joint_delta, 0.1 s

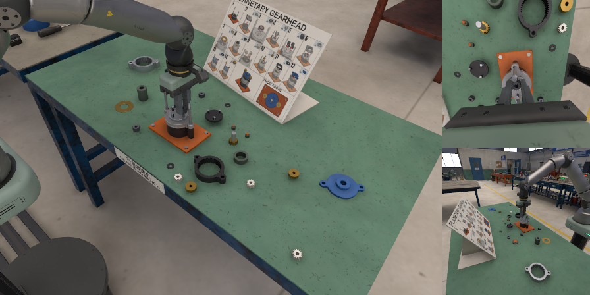R joints 57 37 42 95 -27 59 -96, 517 -252 929, 0 0 -100, -100 1 0, 18. Torso joints 469. Base. Camera 13 -798 1509, 55 44 -71, 64 -77 3

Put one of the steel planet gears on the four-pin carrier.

R498505496503496493503489 B500500500
